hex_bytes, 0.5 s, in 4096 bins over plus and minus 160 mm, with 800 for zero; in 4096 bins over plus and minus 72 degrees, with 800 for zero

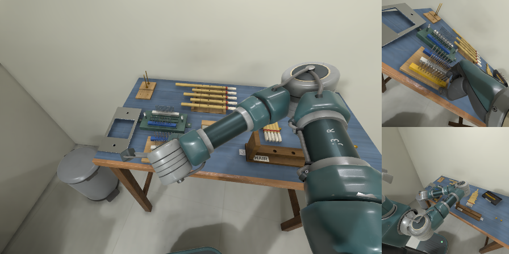R -48 491 281, 0 100 7, 9 -7 99, 10, tips 15 29 125, 16 64 125, 6 44 74, -10 40 66, -22 39 60. Base. Head -8 50. Camera 517, 0 77 64, 100 0 0

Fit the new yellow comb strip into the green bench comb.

8078067F9800800800FF980086380180E7A0803800800800800800800800800800800800800800800
